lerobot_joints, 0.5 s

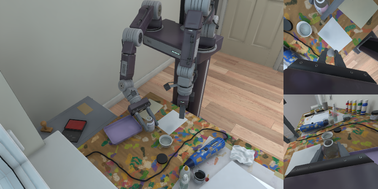R joints -25 92 63 111 52 26, 481 222 38, 15 88 -44, 99 -17 0, 50. L joints 21 46 124 -4 10 103, 344 303 86, -1 1 -100, -86 -51 0, 27. Torso joints 697. Camera 933 698 817, -49 -58 -65, -73 68 -5
{"right_j1.pos": -25.0, "right_j2.pos": 92.4, "right_j3.pos": 63.0, "right_j4.pos": 111.1, "right_j5.pos": 52.1, "right_j6.pos": 25.6, "right_grip.pos": 45, "left_j1.pos": 21.5, "left_j2.pos": 45.8, "left_j3.pos": 124.0, "left_j4.pos": -3.8, "left_j5.pos": 10.2, "left_j6.pos": 102.9, "left_grip.pos": 25, "t1.pos": 697.0}

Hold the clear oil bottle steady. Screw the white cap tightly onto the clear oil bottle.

{"right_j1.pos": -25.0, "right_j2.pos": 92.4, "right_j3.pos": 63.1, "right_j4.pos": 111.1, "right_j5.pos": 52.1, "right_j6.pos": 25.6, "right_grip.pos": 40, "left_j1.pos": 5.0, "left_j2.pos": 45.5, "left_j3.pos": 101.0, "left_j4.pos": -0.4, "left_j5.pos": 33.5, "left_j6.pos": 153.3, "left_grip.pos": 16, "t1.pos": 696.9}
